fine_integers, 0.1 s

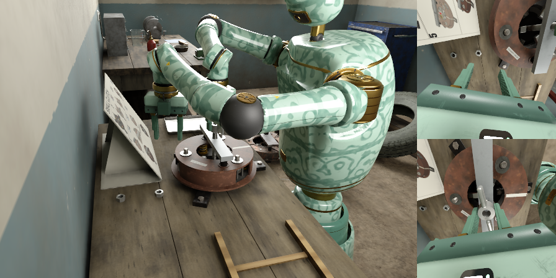R 399 13 182, 0 0 -100, -94 -33 0, 33. L 548 104 198, 0 0 -100, -98 18 0, 56. Base. Camera 530 916 582, -11 -89 -44, -99 11 2
39938,1282,18230,25620,-18180,-9,3348,54774,10370,19779,20067,-24155,-78,5579,0,0,0

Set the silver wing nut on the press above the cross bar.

39991,1322,17302,25619,-18187,-1,2335,54773,10355,19783,20067,-24156,-79,5579,1,-2,0
